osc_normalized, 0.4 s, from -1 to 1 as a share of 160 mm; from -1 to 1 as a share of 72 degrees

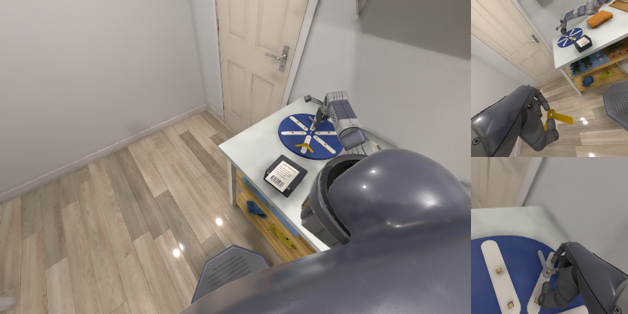R 476 -730 15, 0 0 -100, 57 -83 0, 26, tips 16 19 106, 17 75 108, 7 44 74, -10 41 66, -22 40 58. L 332 319 353, 0 0 -100, -50 87 0, 8, tips 18 -30 106, 18 -63 108, 6 -44 66, -10 -41 59, -21 -41 53. Base. Head -28 53. Camera 98 -36 584, 53 -28 -80, -47 -88 0

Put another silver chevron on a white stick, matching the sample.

[-0.034, -0.014, 0.154, -0.001, -0.002, -0.034, 0.46, 0.000, 0.000, 0.000, 0.000, 0.000, 0.000, 0.000, 0.000, 0.000, 0.000, 0.000, 0.000, 0.005, -0.005, 0.007, 0.000, 0.000, 0.000, 0.000, 0.000, 0.000, 1.00, 0.000, 0.000, 0.000, 0.000, 0.000, 0.000, 0.000, 0.000, 0.000, 0.000, 0.000, 0.000, 0.000, 0.000, 0.000, 0.000, 0.000, 0.000, 0.000, 0.000]
